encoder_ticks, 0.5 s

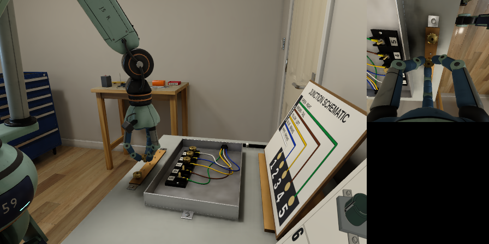R joints -28 24 121 -7 29 -120, 355 193 54, 1 0 -100, -90 44 -1, 16, tips 0 -15 146, 15 9 146, -14 8 146. Torso joints 290. Base. Camera 622 -348 343, -26 91 -31, 96 26 -3
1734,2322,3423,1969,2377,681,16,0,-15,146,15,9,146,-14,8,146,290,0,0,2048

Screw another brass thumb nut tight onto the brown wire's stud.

1780,2389,3221,2002,2508,224,1,0,-2,140,-1,-1,137,1,0,138,290,0,0,2048
